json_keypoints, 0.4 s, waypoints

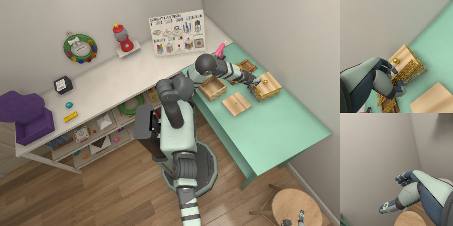R 585 -416 175, 64 69 -34, 74 -68 0, 76, tips 13 -5 104, 18 83 105, 3 84 105, -10 84 102. L 490 292 141, 1 1 -100, -85 -53 -2, 11, tips 14 -22 91, 15 -55 92, 5 -37 57, -8 -32 50. Base. Camera 189 -397 1173, -18 47 -86, 98 1 -20
{"right": {"points": [508.5, -499.0, 215.6, 549.6, -383.4, 175.3, 620.0, -448.1, 174.8], "thumb": [12.6, -4.8, 104.5], "index": [17.7, 83.3, 105.4], "middle": [3.4, 83.7, 105.2], "ring": [-10.4, 84.4, 102.2]}, "left": {"points": [487.8, 289.8, 261.4, 476.3, 283.2, 141.1, 502.8, 299.8, 141.8], "thumb": [14.0, -22.0, 90.9], "index": [14.8, -54.9, 91.9], "middle": [5.3, -36.8, 57.2], "ring": [-8.2, -31.7, 49.9]}, "base": [0.0, 0.0, 0.000]}

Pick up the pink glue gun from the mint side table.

{"right": {"points": [508.7, -499.1, 215.8, 549.7, -383.4, 175.4, 620.2, -448.2, 175.0], "thumb": [12.8, -5.0, 104.4], "index": [17.7, 82.7, 106.2], "middle": [3.3, 83.5, 105.2], "ring": [-10.5, 84.9, 102.2]}, "left": {"points": [488.0, 290.2, 261.3, 481.3, 286.5, 141.1, 498.2, 297.2, 141.5], "thumb": [14.1, -25.4, 89.4], "index": [15.5, -50.3, 90.1], "middle": [5.3, -36.8, 57.1], "ring": [-8.2, -31.9, 50.2]}, "base": [-0.1, -1.0, 0.017]}
